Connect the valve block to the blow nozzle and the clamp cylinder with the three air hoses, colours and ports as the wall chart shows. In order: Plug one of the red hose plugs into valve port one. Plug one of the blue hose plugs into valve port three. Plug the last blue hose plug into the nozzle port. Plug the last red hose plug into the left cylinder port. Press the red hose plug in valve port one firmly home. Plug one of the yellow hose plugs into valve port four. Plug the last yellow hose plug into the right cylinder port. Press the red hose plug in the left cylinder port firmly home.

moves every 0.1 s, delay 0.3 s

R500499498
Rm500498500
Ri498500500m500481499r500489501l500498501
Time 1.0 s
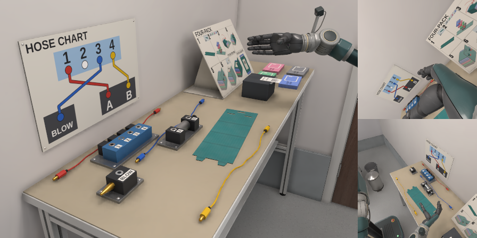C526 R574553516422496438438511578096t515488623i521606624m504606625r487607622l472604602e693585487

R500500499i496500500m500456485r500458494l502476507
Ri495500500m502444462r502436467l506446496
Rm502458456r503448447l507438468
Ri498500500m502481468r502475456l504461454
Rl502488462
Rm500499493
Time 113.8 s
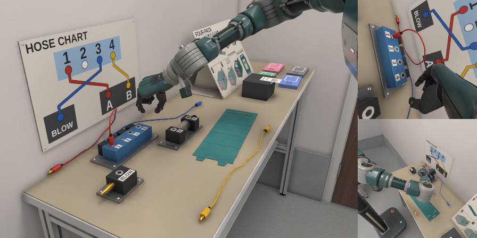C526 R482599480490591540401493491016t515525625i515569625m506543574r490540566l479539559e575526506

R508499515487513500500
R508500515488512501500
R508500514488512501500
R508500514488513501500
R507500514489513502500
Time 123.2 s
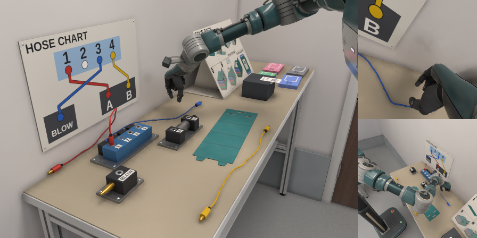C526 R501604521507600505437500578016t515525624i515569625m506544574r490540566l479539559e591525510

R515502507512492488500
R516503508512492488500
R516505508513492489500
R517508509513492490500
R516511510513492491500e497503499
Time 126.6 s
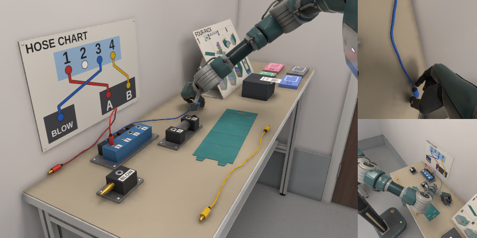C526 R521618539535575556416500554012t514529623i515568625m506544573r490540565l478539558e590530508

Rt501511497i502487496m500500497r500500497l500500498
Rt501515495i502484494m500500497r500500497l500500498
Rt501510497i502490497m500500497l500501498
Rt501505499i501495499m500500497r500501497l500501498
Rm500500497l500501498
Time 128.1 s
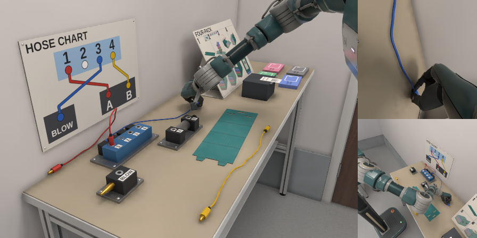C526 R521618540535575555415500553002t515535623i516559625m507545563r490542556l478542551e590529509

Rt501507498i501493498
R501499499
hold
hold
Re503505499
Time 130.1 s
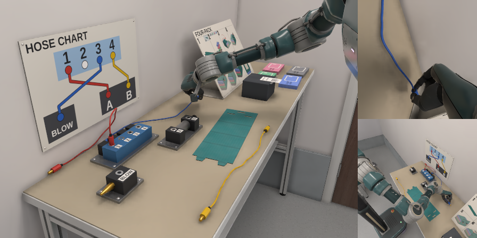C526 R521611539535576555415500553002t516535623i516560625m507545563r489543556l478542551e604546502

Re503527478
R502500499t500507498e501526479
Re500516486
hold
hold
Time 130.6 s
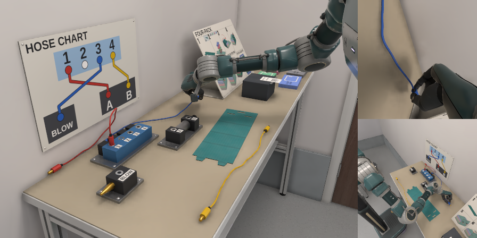C526 R521611540535576555415500553002t516535623i516560625m507545563r489543556l478542551e607559493

hold
hold
R502483498t501509497i501491497
R504467497499500501500t501510497i502490497
R505458498493501504500t501512496i502488496
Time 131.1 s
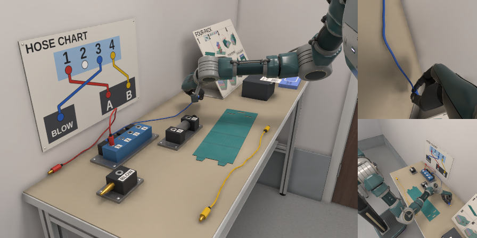C526 R521611540535575556415500553002t515535623i516560625m507545563r489543556l478542551e607563489

R506458500488502508500
R506461501485502510500t501514495i502486495
R505464501484501510500t502517494i503483494
R504467501484501510500t502514495i502486495
R504469502485501510500t502511496i502489496
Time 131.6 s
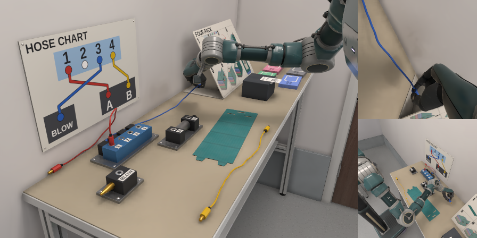C526 R522596539531582548416500554001t515536623i516559625m507545563r489543556l478542551e611558494

R504471502485501510500t501510497i501490497
R503472502485501510500
R503473503484502510500t501510497
R504474503484502510500
R504474503485501511500
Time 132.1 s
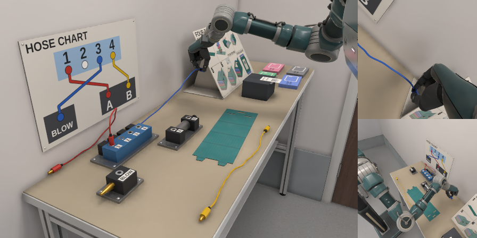C526 R524580539515596523416501555001t515536623i516559625m507545563r489543556l478542551e616551498

R504474502485501511500
R503475503485502511500
R503475503485502510500
R502475503485501510500
R503475503485501511500
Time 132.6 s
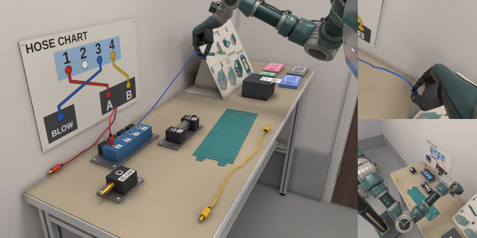C526 R525567540497600494418501557001t515536623i516560625m507545563r489543556l478542551e616550499

R503474503485501511500
R503474503485502511500
R502473503485502511500
R502472502485502511500
R502470501486501511500
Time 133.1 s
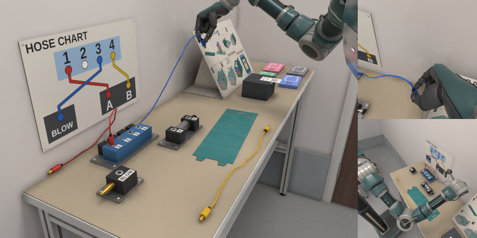C526 R525554542479592467419502558001t515536623i516560625m507545563r489543556l478542551e613549500

R502469501486501510500
R501471501488501509500
R501475500491501507500
R501485499495501504500
R501493499
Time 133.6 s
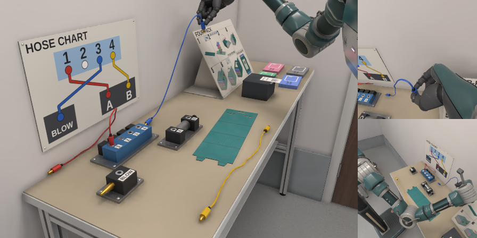C526 R525538543462575445420503559001t515536623i516560625m507545563r489543556l478542551e608547501

hold
hold
R501500498
hold
R501500497
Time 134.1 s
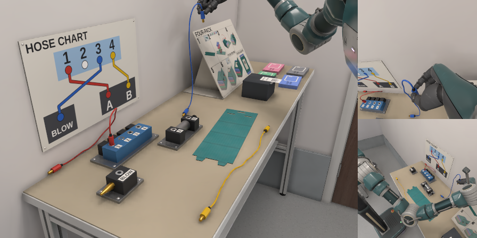C526 R525531543457567439420503560001t515536623i516560625m507545563r489543556l478542551e606545503

hold
hold
hold
hold
hold
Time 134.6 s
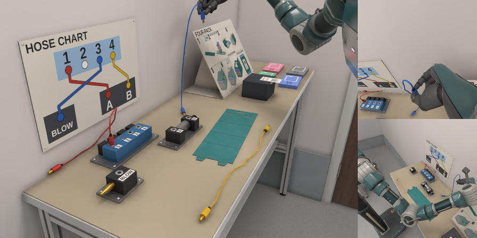C526 R525532543457567439420503560001t515536623i516560625m507545563r489543556l478542551e606546502

hold
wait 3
R500497496
R495487488500505500500i502488496
R489475478500510500500t502512497i502487496
R483468468501514500500
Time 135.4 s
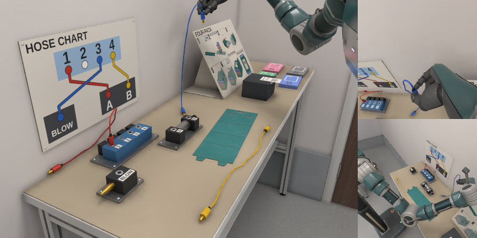C526 R525532543457567439420503560001t515536623i516560625m507545563r489543556l478542551e606546502

R478469460501515501500t502515495i503484495
R474479455500515501500t502518493i503481493
R472490452499514501500t503521491i504478490
R471500451499513500500t503524490i504476489e497505498
R471506451500512500500t503526488i505473487
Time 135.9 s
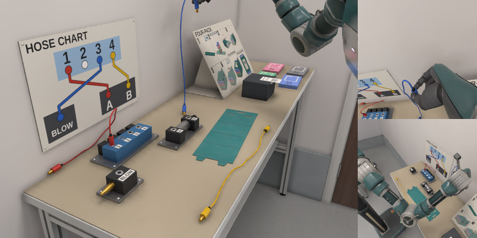C526 R518520531447567449432502573001t515536624i516560625m507545563r489543556l478542551e607547501

R471512452500509501500t504527487i505472486
R471516453500506501500
R471521455500505500500
R472525457500504500500t504520492i504479491r500500499
R473530459t503512496i502487495m500501499l500500499
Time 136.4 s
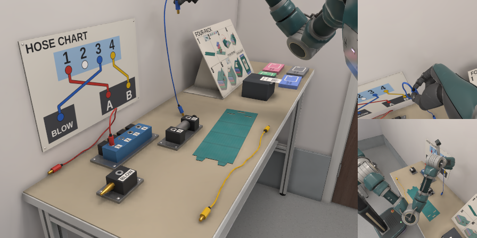C526 R503521507437567462450502587000t515537623i517559625m507545563r489543556l478542551e603549500

R475533462500501500500t502511496i500488495
R477538466500501500500t503511496i498487495
R479542469i501487495l501500500
R484547474
R488550478500499500500
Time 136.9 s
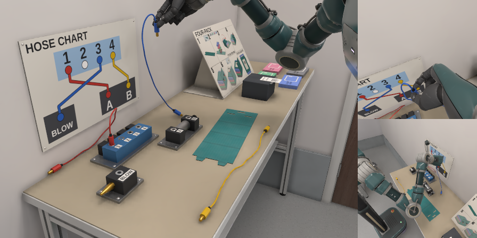C526 R488535485434567465456503590001t515536623i517560625m507546562r490543555l478542550e593557494

R493554484500498500500e517518482
R496555488500498500500e521515484
R499556491500498501500t501514495i502486495m500499501e521514484
R499555493t501512496i502488496e518514483
R499552494500499500500t501515495i502485495e514512483
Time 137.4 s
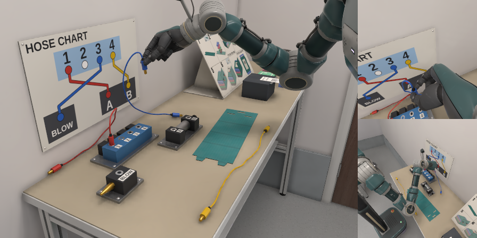C526 R480560473435567465455503589002t517536623i516559625m507546562r490543555l478542550e594569483

R498546495t501518493i503482493e509510484
R498538496t502516494i503483494e506508487
R499529497t501511496i502487495e503506490
R500516498e502503495
hold
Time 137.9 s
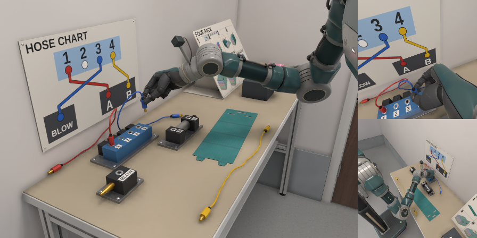C526 R479588470435567463453503588001t516536623i516560625m507545563r490543555l478542550e603576475

Rt501512496i502488496
hold
hold
hold
R500498500
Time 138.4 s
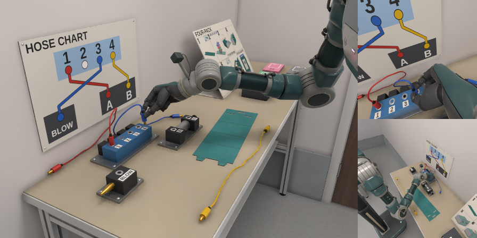C526 R478596469435567463453503588001t516536623i516559625m507545563r490543555l478542550e604578472

hold
hold
hold
R487502491501500504500
R476505483502500508500
R475506482502500508500t501514495i502486495
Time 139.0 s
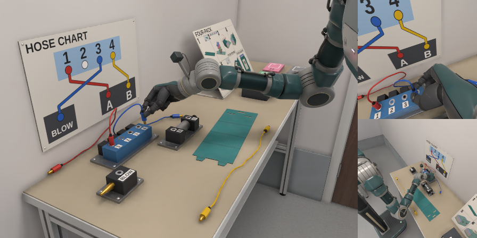C526 R478596470435567463453503588001t516536623i516559625m507545563r490543555l478542550e603578472

R483504487502500506500t502517494i503483494
R493501494t502515495i503485495
Rt501512496i502488496
hold
hold
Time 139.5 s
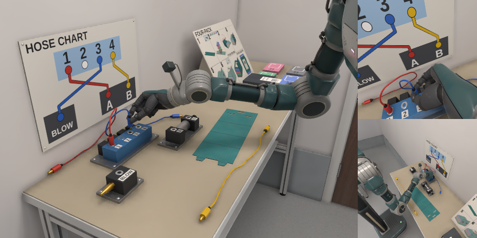C526 R468598463429561464453496588001t516536623i516559625m507545563r490543555l478542550e598582463

hold
R500501498
R501503499
R502505499
R502505499
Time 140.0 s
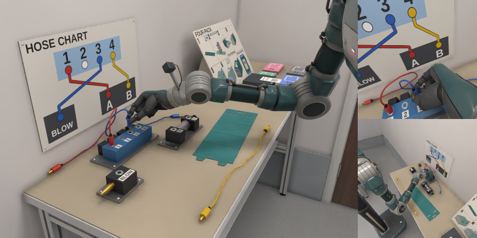C526 R468598464429560465453496588001t516536623i516560625m507545563r490543555l478542550e597583463

R501505498
R500505499
hold
R501502499t501513496i502486495
Rt501516494i503483493
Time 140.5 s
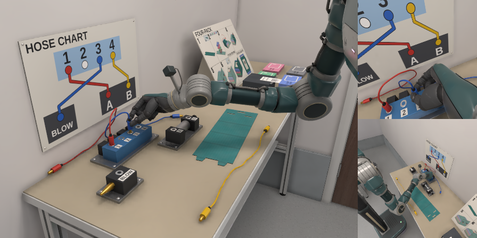C526 R469600464428560465453496588001t516536623i516560625m507545563r490543555l478542550e598583462

Rt502519493i504480492
Rt502524490i504476489
R501502498501500500500t503526488i504474487
R502502498502500501500t502528487i502472486
R501503498503500501500
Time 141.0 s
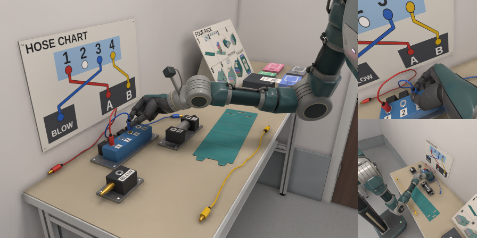C526 R469601464428560465453496588001t516536623i518559625m507545563r490543555l478542550e598583461

R501505497503500501500
R501506498503500501500
R501506498503501501500
hold
R501504498
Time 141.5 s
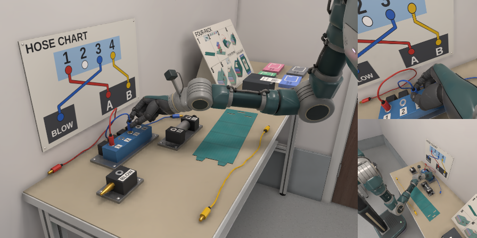C526 R469602463427560467453491588000t516537623i517559625m507545563r490543555l478542550e598584460

hold
hold
R500502499t503527487
R500500500t503521492i503478491
Rt501507498i501492498
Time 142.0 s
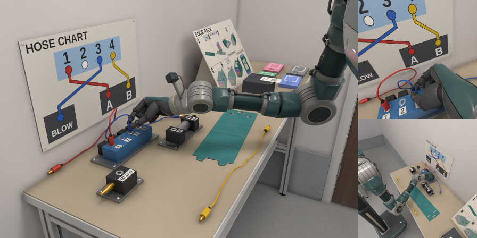C526 R469602463426560469454489588000t516537623i517559625m507545563r490543555l478542550e599585458

Rt500499500i501500500
Ri501501500
Rt499498500i500502500
Rt499498500
Rt499498500i500502500
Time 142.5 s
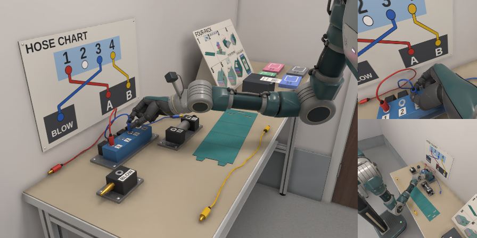C526 R469602464426560469454489588002t517535624i517561626m507545563r490543555l478542550e599584458

hold
Rt500499500
Rt499498500m500499505r500499502l500499503
R501498498501499501500t500497501i499500500m500499506r500498506
R501497498506499503500m500501507r500499504l501498506e503501498
R501497498511500505500t500498501i499501500m500500503r500499507l501499503
R501496497514500507500m500500502l501498504
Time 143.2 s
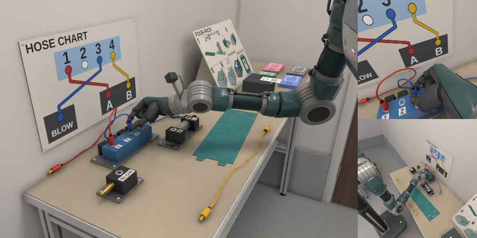C526 R469602463426560469454489588007t516532624i517564626m507544565r490542556l478541552e599585458

R501496496515500508500m499500502r500499505l501499503
R501496497515500508500r500500502
R501497497514500507500m500500502r500500502l500500502
R501498498509500504500m500500502r500500501
Rm500500502
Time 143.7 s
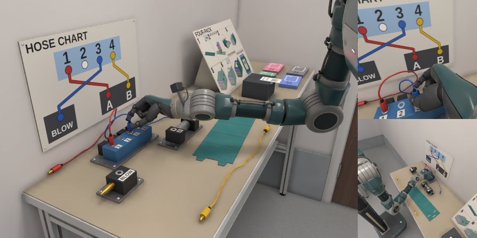C526 R469600463420557480456466583010t515529625i516565626m506544571r490540565l479539558e601587451

Rm500500502
hold
hold
R500500497
Rt500504500i500496500
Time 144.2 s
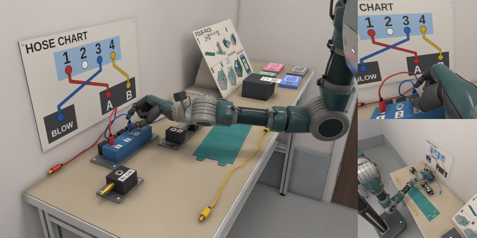C526 R469600463417554486458455579010t515529625i516565626m506544574r490540566l478539559e602589443

R500500498t500506500i500494500
R500500499i500494500
Rt499506500i500494500
Rt499506500
Rt500512496i502488496m500500499r500500499l501500499
Rt502524491i505475490m500500497r500500497l501501498
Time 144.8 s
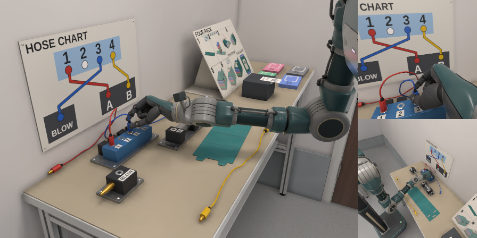C526 R469600463417554486458456579003t516534625i516560626m506544574r490540566l478539559e601589442

Rt504533484i507466483l501500497
Ri506468484m500500497r500500497
R501500500t503532485m500500497r500500497l501500498
R501501500499500500500m500500497l501500498
R501504500497500499500m500500497r500500497l500500498
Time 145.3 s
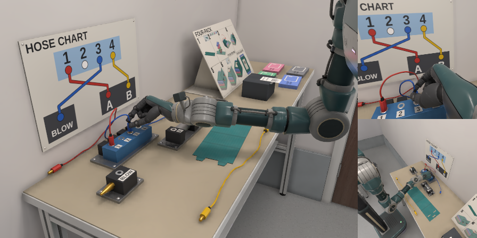C526 R469600463417554486458456579000t516536625i516557626m506544572r490541564l479539557e601589442

R501506500497500498500m500500497l500500498
hold
Rm500500497r500501497l500501498
hold
Rm500500497
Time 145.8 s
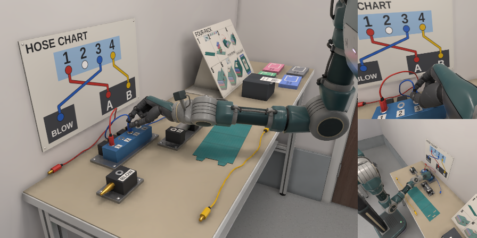C526 R469600463418555484457459580000t517537625i517557626m506544567r490540560l479539554e601589444

R500506499
R501508499m500501498r500501498l500501499
R502511499
R502513499e501501496
R501514498e501501496
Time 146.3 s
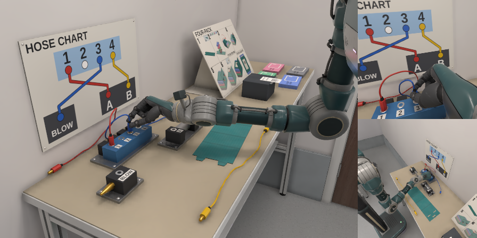C526 R469600463418555484457459580000t517537625i517557626m507544563r490541558l479540552e601589444

R501514499e501501497
R501514499e501501497
R500514499e500500498
R499514499e498500498
R498513500e498500499
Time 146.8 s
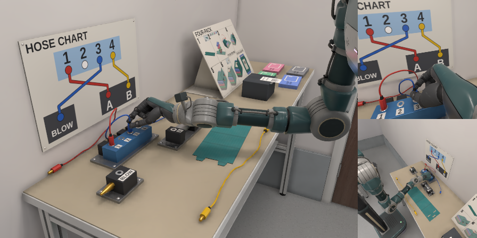C526 R469601463417554484458458580000t518539624i517559626m507545562r490542556l478541551e602589443

R499510501e499500500
R501510500e501500499
R502510499e501501497
R502510498e501501497
Re501500498
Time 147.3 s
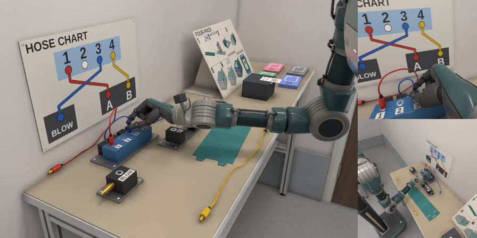C526 R469602463417554484457458580000t518539624i517559627m507545562r490542556l478541551e601589443

hold
hold
R501507499
R500504499
R500500499
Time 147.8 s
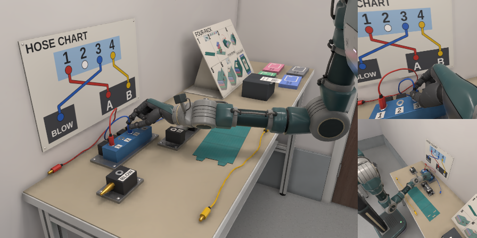C526 R469602463417554484457458580000t518539624i517559627m507545562r490542556l478541551e601589442

R500497499
R500497499
R500497499
hold
R500497499500500501500
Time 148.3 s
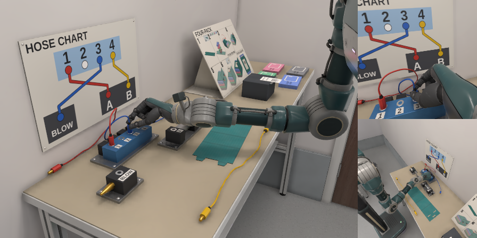C526 R469602463418556484457459580000t517539624i516559626m507545562r490542556l478541551e601589444

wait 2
R501500499
R501501499t502530486r499501500l500501500
R501501499t501521491i504476489m500500502r500500501l500500501
Rt499504497i501493496m500499507r500499506l501499505
Rt498491500i499505499m500499507r500497506l501498505
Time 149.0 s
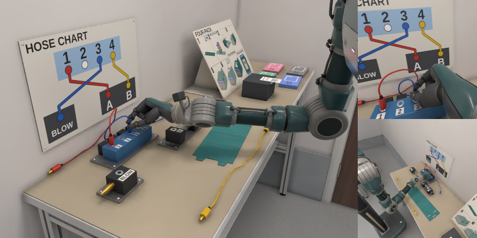C526 R469602463418555484457459581000t517538624i516558626m507545562r490542556l478541551e601588444

Rt498490500i499507499m500499509r500499507l501498507
Rt498490501i499508500l500499504
Rt499495500i499505500m500499504r500501503
Rt500499500i500501500r500500502l500500501
hold
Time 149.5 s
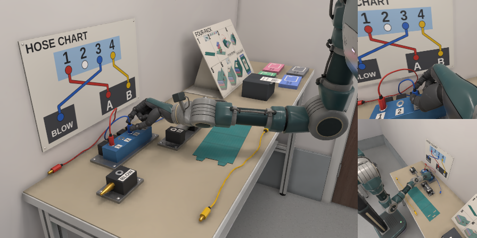C526 R469602463418555484457459581008t515530624i516563625m507544572r490540563l479539558e601589443

R501497500498500499500i500499500
R503495501496500498500t500501500
R509493506491501495500
R516492509486501493500t500497500i500503500
R524489514483500492500t500497500e519482551
R529488515484499492500
